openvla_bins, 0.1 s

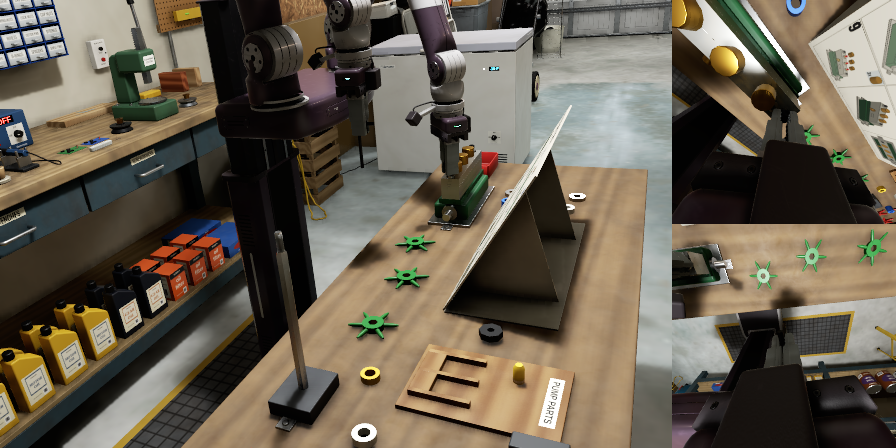R 48 -190 1170, 11 91 41, -37 42 -83, 5. L 257 -126 1332, 11 91 40, 24 37 -90, 11. Base. Camera 1385, -11 -91 -40

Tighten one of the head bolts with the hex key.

128 128 128 128 128 128 0 128 128 128 133 169 146 1 128 128 128
